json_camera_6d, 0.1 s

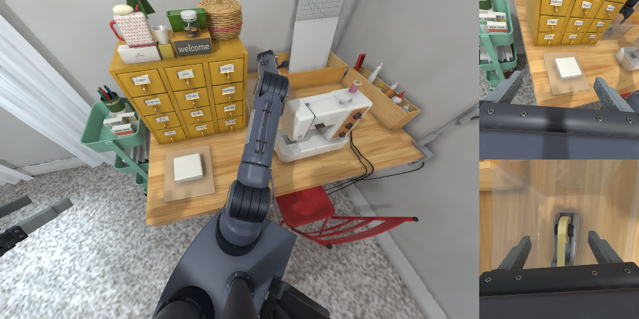R 181 -403 916, 29 16 94, 38 88 -27, 88. L -412 92 332, 19 -42 89, 98 -1 -21, 110. Camera 715, 0 -54 -84
{"right": {"position": [0.181, -0.403, 0.916], "rotation": [0.878, -0.437, -0.194, 0.382, 0.885, -0.266], "gripper": 0.088}, "left": {"position": [-0.412, 0.092, 0.332], "rotation": [-0.092, -0.908, -0.408, 0.978, -0.005, -0.209], "gripper": 0.110}}

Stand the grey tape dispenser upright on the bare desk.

{"right": {"position": [0.178, -0.394, 0.955], "rotation": [0.901, -0.402, -0.161, 0.339, 0.886, -0.317], "gripper": 0.088}, "left": {"position": [-0.412, 0.092, 0.332], "rotation": [-0.092, -0.908, -0.409, 0.978, -0.005, -0.209], "gripper": 0.110}}
